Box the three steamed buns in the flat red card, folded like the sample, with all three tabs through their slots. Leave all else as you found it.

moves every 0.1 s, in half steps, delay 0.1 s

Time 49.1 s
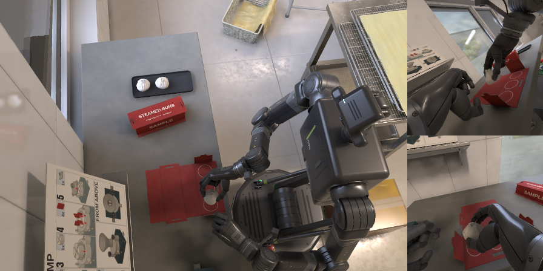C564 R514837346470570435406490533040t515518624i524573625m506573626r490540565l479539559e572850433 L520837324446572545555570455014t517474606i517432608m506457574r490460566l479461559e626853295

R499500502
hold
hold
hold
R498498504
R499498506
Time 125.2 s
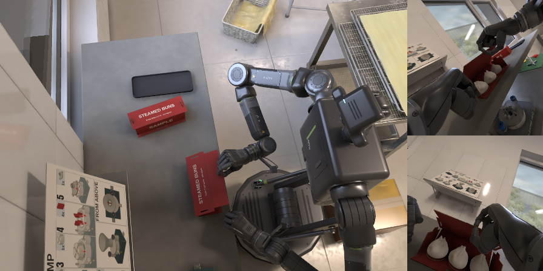C564 R520831364429546447451413490000t518541606i519555607m506545563r490543556l478542551e543814466 L531847330447574540559567455000t521456581i517452624m506457574r490460567l478461560e631820252

L476462472499512497500i500501500
R498504504 L477468479498508499500i500499500
L479474488498508499500i500499500
R501504503 L480474490500508500500
L480474490500508500500i500498501
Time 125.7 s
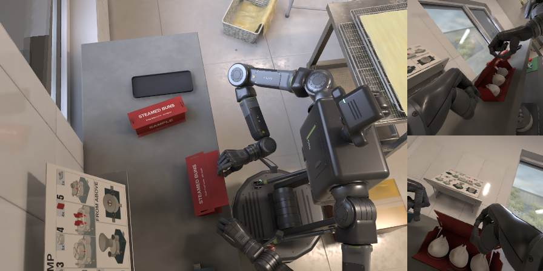C564 R520832364429546447451413490000t518541606i519555607m506545563r490543556l478542551e543814466 L525838324452575545555566448000t521456581i518454624m506457574r490460567l478461560e617795241

R503504504 L479474494498508499500i500498501
R503504504 L463476515495510497500e453478501
R503508504 L446478538494510495500i499499500e424484509
R504510504 L432480560493510492500e394478521
R504510504 L423480574491510491500e378460531
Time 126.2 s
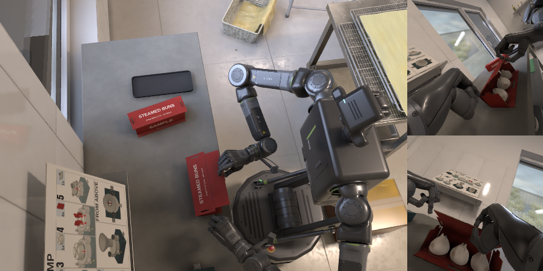C564 R521833364429546447451413490000t518541606i519555607m506545563r490543556l478542551e544815466 L517833325457577547552563443000t521456581i518453624m506457574r490460567l478461560e605787240

R505512503 L427488580490510493500e376460543
R505512503 L439498577492508494500i500501500
R505508503 L456510574492506494500i500500501
L469520572492506494500
L479524565493504496500
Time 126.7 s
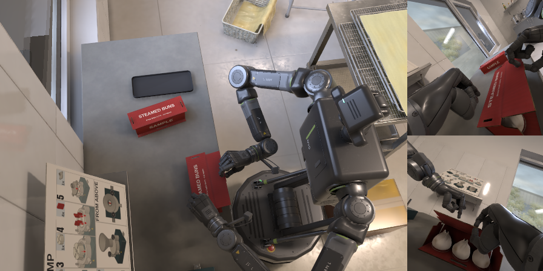C564 R523835365429546447451413490000t518541606i519555607m506545563r490543556l478542551e545817465 L501832344466583544551555434000t521456581i517452624m506457574r490460567l478461560e576779251

R501500503 L485520553495502497500
L493512532
L497502514
L501500503500500500500
hold
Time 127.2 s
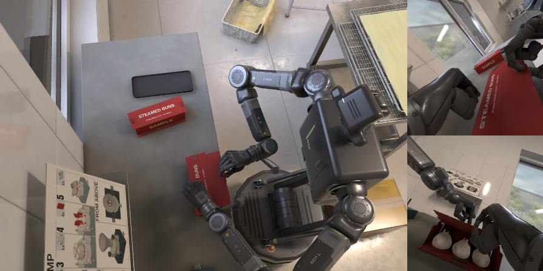C564 R523836365429546447451413490000t518541606i519555607m506545563r490543556l478542551e545817466 L497836355470586541551551431000t521456581i517453624m506457574r490460567l478461560e565779259

hold
L498512499
L494526499
L498530499
L507524499
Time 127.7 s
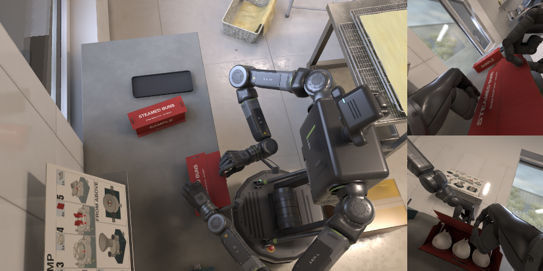C564 R523836365429546447451413490000t518541606i519555607m506545563r490543556l478542551e545816466 L496840355470586541551551431000t521456581i517453624m506457574r490460567l478461560e565782259

L511524496
R504500500 L514528498
R508498502 L515530501
R511498501 L516530504
R511498501 L515530505
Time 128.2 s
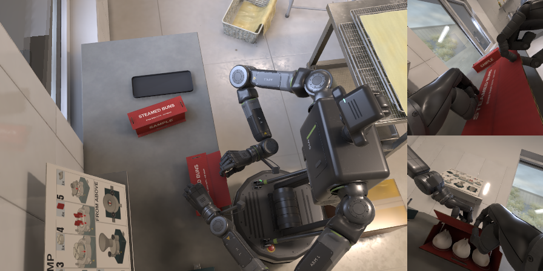C564 R523836365429546448451413490000t518541605i519554607m506545563r490543556l478542551e545817466 L498842354468585542550553431000t521456581i516448626m506457574r490460567l478461560e567786258

R511498501 L515530505i501506498
L511530505i501507498
Li501508498
R500498500
Li502509497
